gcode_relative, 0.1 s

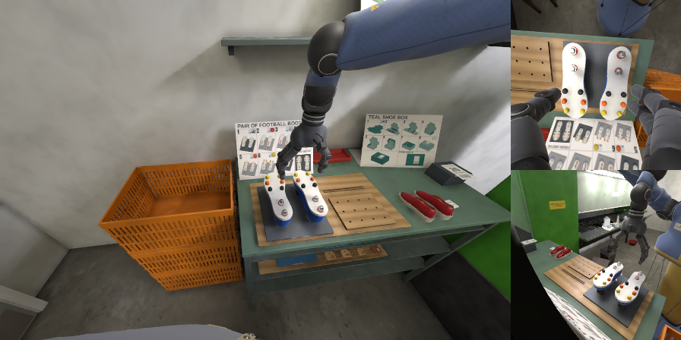R 621 47 260, 0 0 -100, -49 87 0, 120, tips 0 -72 177, 15 70 178, -15 70 178. Base. Camera 135 27 639, 72 29 -64, 37 -93 0

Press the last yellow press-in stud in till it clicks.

G91 G1 X0.0 Y0.0 Z0.0 A0.0 B0.0 C0.0 S120.5
